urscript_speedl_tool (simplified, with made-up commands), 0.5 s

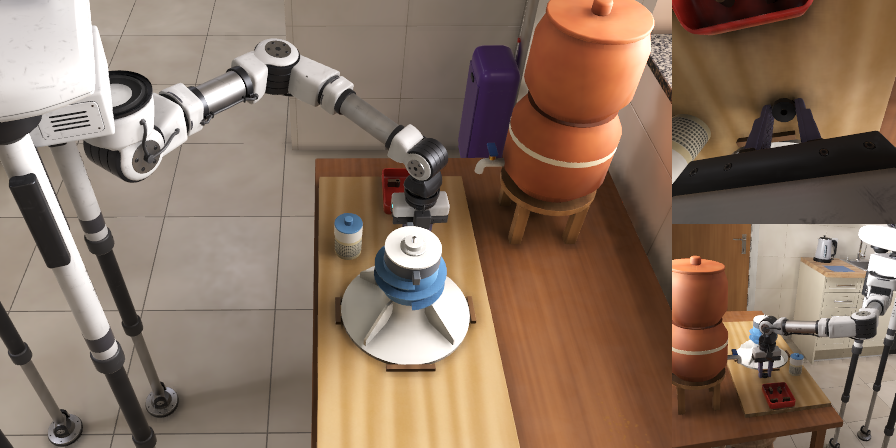R 174 1045 973, 0 100 0, 100 0 6, 29. Camera 1078, 0 72 70, 100 -1 0

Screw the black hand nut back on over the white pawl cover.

speedl(in_tool([-0.011, 0.004, -0.051, 0.00, 0.00, 0.00]), a=5)
rq_move(209)
